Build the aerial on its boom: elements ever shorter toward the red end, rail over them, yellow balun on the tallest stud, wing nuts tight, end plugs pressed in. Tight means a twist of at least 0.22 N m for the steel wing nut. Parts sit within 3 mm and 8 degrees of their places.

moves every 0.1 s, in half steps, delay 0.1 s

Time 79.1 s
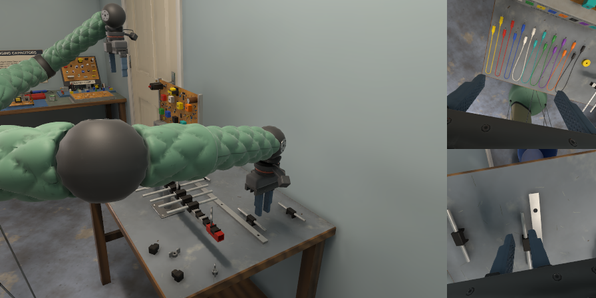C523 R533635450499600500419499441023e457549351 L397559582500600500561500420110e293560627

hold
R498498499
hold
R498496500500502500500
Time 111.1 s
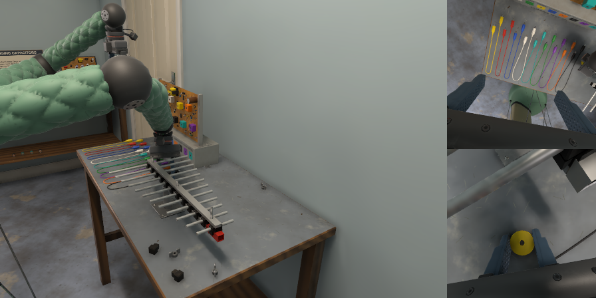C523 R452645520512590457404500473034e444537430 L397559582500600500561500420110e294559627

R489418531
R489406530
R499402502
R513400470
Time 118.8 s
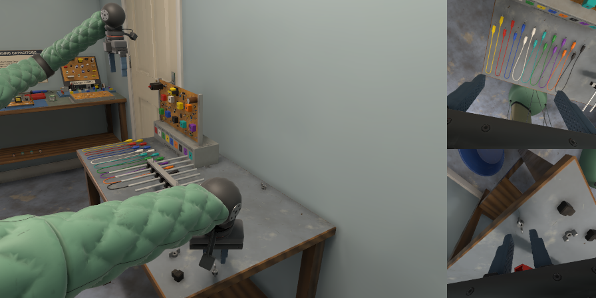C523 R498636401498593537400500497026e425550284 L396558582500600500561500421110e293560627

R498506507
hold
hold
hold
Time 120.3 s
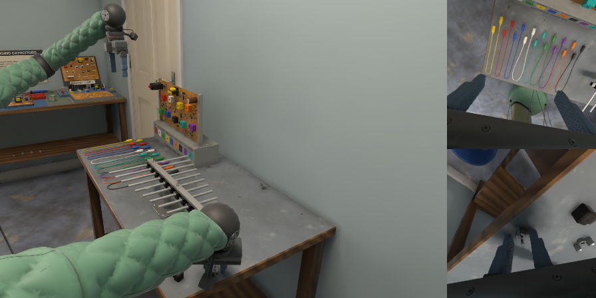C523 R498646406499590544400500499026e428556285 L397559582500600500561500420110e293560627

R499498496500500500500
hold
R499494496
R499472486
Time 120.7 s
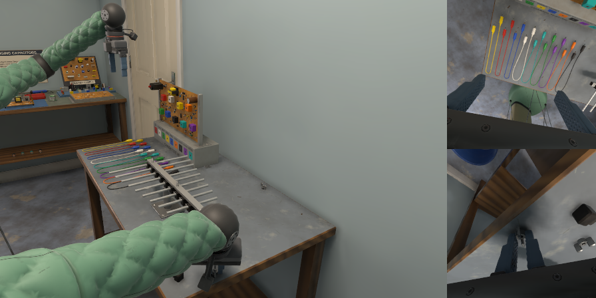C523 R499646406500590544400500499014e428556285 L396559582500600500561500420110e293560627

R498444474e487482487
R495418464e479472480
R492402465e476472479
R481394490e483468488
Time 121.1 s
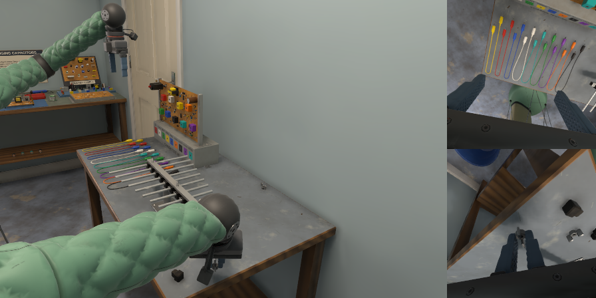C523 R498636402500590544400500499014e423552281 L397559582500600500561500420110e293560627

R468400522e497464505
R455414552e508462517
R445432571e523466534
R441454586500496500500e534470545
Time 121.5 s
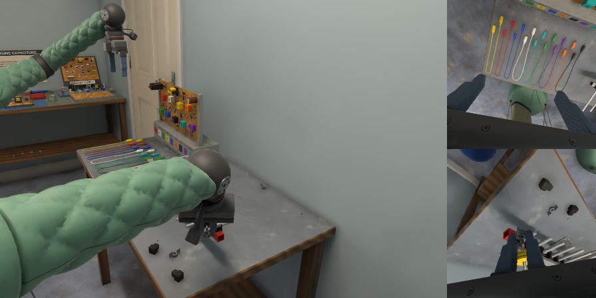C523 R492615406500590544400500499014e420544279 L396558582500600500561500420110e293560627

R441470595500490500500e542476556
R442484599502486501500e549482564
R444494602502482501500e552486572
R449500605500480500500e560494584
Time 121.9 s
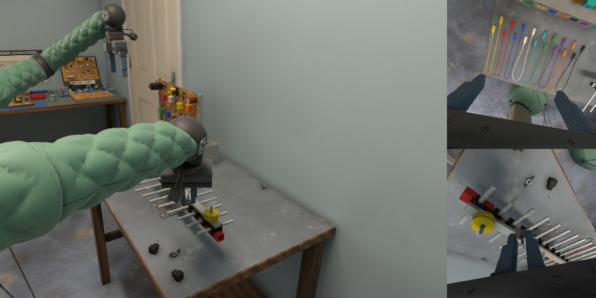C523 R479608426497590544400500493014e428537289 L396559582500600500561500420110e293560627

R457504605500480500500e559498591
R468504598502480500500e556500594
R478504588502484500500e547504585
R489502564502490500500e535502568
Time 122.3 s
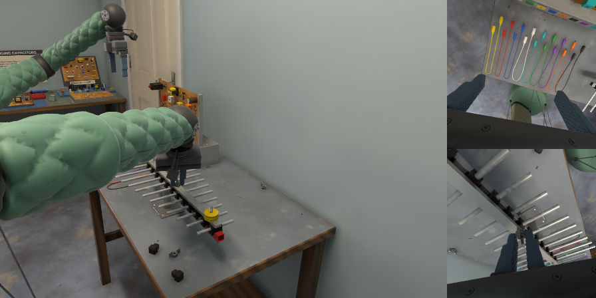C523 R471609450490590542403500478014e439535307 L397559582500600500561500420110e293560627

R497502538e523506546
R498500517e514508525
Re508506515
hold
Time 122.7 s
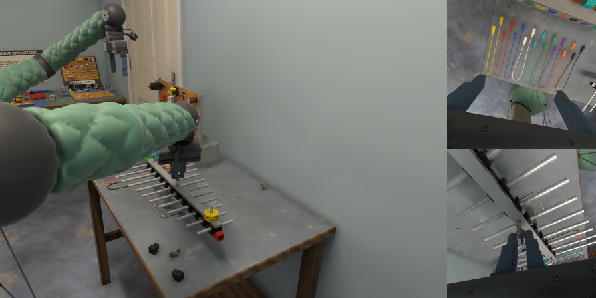C523 R469610460488590542404500473014e444535317 L397558582500600500561500420110e293559627

hold
hold
R500502498
R500504498
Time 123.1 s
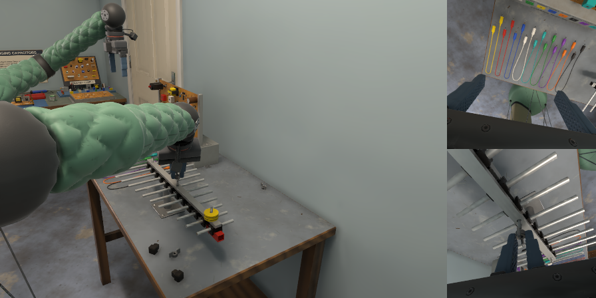C523 R469610460488590543404500473014e444535317 L396559582500600500561500420110e293560627

R500506498
R497506497
R497506497
R498508499
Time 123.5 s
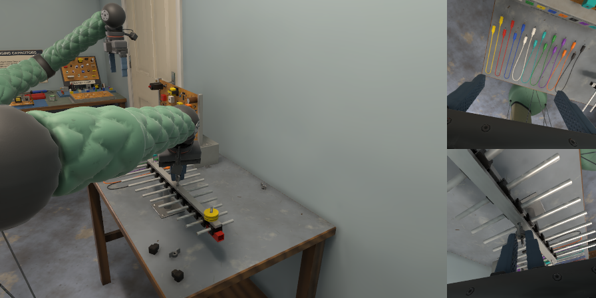C523 R470612460488590543404500473014e444536317 L396559582500600500561500420110e293560627

R500510498
R500514498
R500508498
R500504498
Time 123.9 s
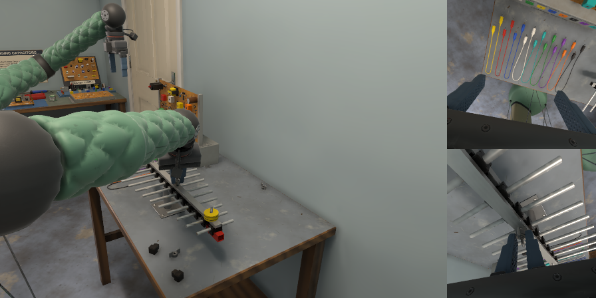C523 R469614460488590542404500473014e445537317 L397559582500600500561500420110e294560627

R500502498
hold
hold
R498498499
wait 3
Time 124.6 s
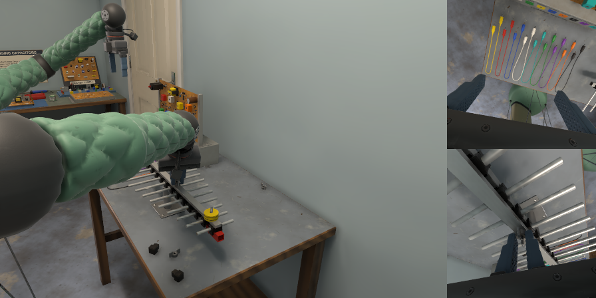C523 R469615460488590542404500473014e445537317 L396559582500600500561500420110e293560627

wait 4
R498496499500500500528
hold
hold
hold
R499498496498500499500
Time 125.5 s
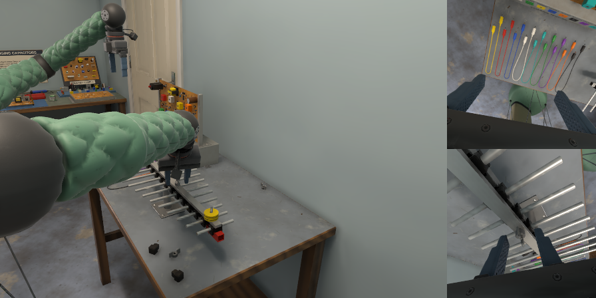C523 R469615460488590542404500473042e445537317 L396559582500600500561500420110e293560627

R501494496486500495500
R501490496476500494500
R500488498473500492500
R501488496471500491500
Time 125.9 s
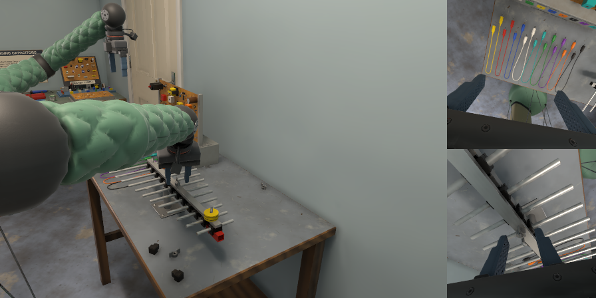C523 R469614460490594533404500473042e446532322 L396558582500600500561500420110e293560627

R501492494471500491500
R498498492471500493500e506456568
R498500492471500491500e505456571
R498498490473498492500
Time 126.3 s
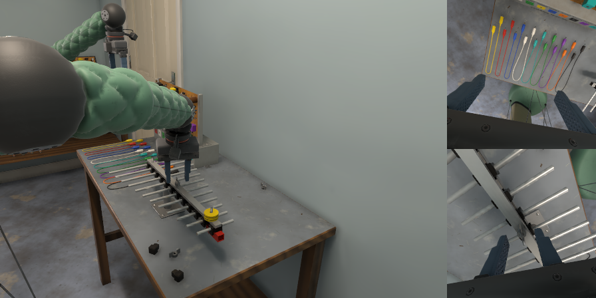C523 R470613459496599513404500473042e446521334 L396559582500600500561500420110e294560627

R490498476485490496500
R482500461496482499500
R480498460500480500500
R481496472500478500500
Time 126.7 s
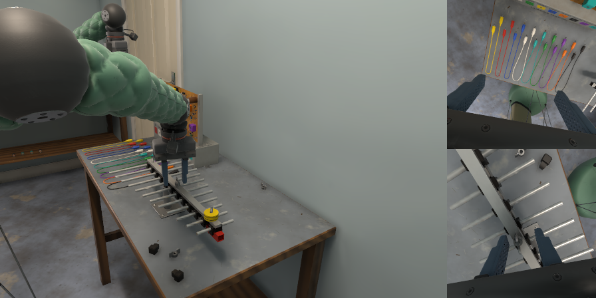C523 R468614455500600500406500466042e445517336 L397559582500600500561500420110e294560627

R478496487500478500500
R473498498500478500500
R472498511500478500500
R476498518500478500500e511506528
